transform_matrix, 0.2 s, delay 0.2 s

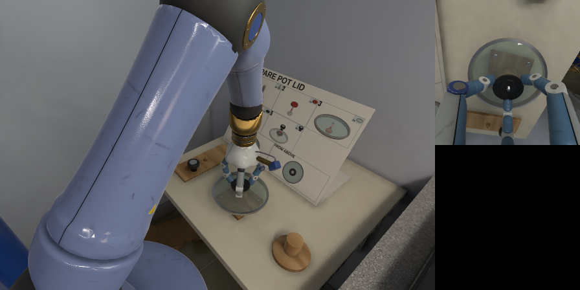R 414 262 888, -1 -1 -100, -100 2 1, 49, tips 0 -32 146, 29 17 146, -27 16 146. Base. Camera 167 -171 1398, 30 74 -60, 92 -38 0
matrix: -0.018 -1.000 -0.006 0.414 -1.000 0.018 -0.009 0.262 0.009 0.006 -1.000 0.888; gripper: 0.049; thumb: 0.000 -0.032 0.146; index: 0.029 0.017 0.146; middle: -0.027 0.016 0.146
base: 0.000 0.000 0.000

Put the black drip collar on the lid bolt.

matrix: 0.008 -1.000 -0.006 0.411 -1.000 -0.008 -0.009 0.268 0.009 0.006 -1.000 0.908; gripper: 0.056; thumb: 0.000 -0.036 0.146; index: 0.032 0.019 0.147; middle: -0.031 0.018 0.146
